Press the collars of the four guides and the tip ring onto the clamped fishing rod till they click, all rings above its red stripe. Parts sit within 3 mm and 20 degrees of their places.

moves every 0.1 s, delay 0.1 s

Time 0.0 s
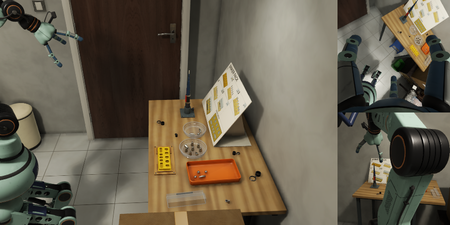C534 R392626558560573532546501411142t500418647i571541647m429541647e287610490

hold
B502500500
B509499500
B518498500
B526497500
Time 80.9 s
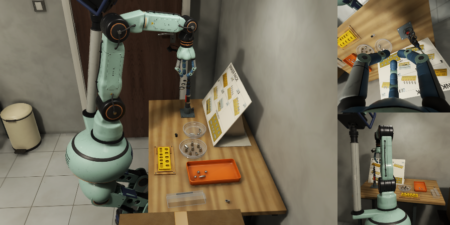C534 R523676590498600499584502554020t500482646i516509647m485509646e445602553

R491532473499518499500
R492533475499518499500
R493534475500518500500
R494535474500518500500
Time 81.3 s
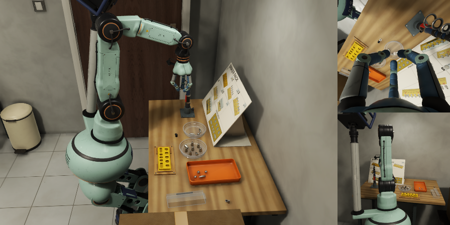C534 R519690578499600499596501529020t500482646i516509647m485509646e440601552

R494536473500518499500
R494536474500517499500
R494538474499517500500
R494538474499516500500
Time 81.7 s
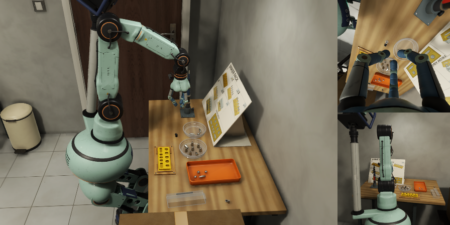C534 R517704568499600500600501506020t500482646i516509647m485509646e441601554

R495535476500515499500
R496527481500511499500
R497519487499507499500
R498510493
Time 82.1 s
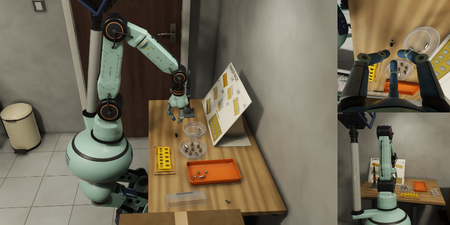C534 R514721556499600500598501481020t500482646i516509647m485509646e447602555

R499503498500501500500
hold
hold
R499510500
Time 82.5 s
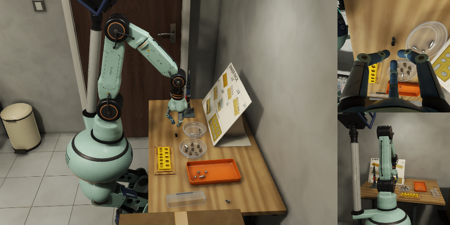C534 R514724554500600500598500478020t500482646i516509647m485509646e449602555

R498522499
R499532499
R499537500
R499532500
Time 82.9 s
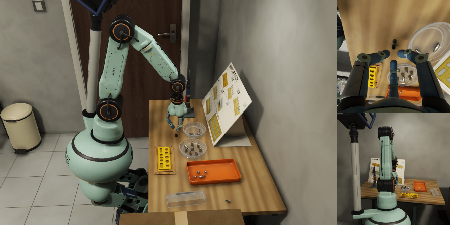C534 R513733554500600500598500478020t500482646i516509647m485509646e456604555

R499523500
R500511500
R500504500
hold
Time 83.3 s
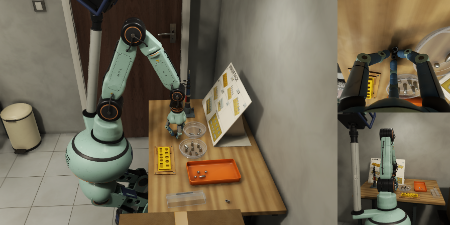C534 R513743554500600500598500478020t500482646i516509647m485509646e465607556

hold
R500501500t500504500i496497500m504498500
R500503500
Rt500504500i496497500m504498500
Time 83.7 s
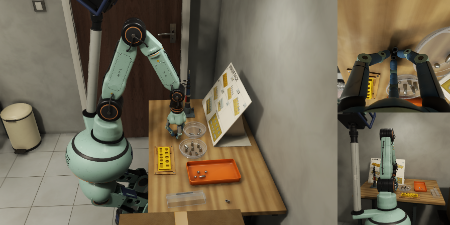C534 R513743554500600500598500478017t500484646i514508647m486508646e465607556

Rt500504500i496498500m504498500
Rt500504500i496498500m504498500
Rt500504500i496498500m504498500
Rt500502499i497498498m503498498
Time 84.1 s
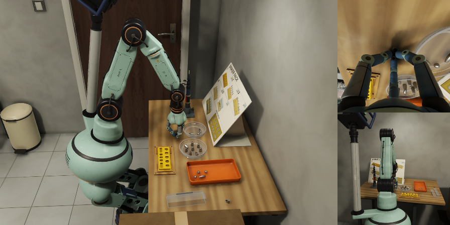C534 R513743554500600500598500478010t500487647i512506647m489506647e465607556

R500501500t500505497i492496495m507496495
R499494500t500509495i488493492m511493492
R499485500m511493493
R500478500
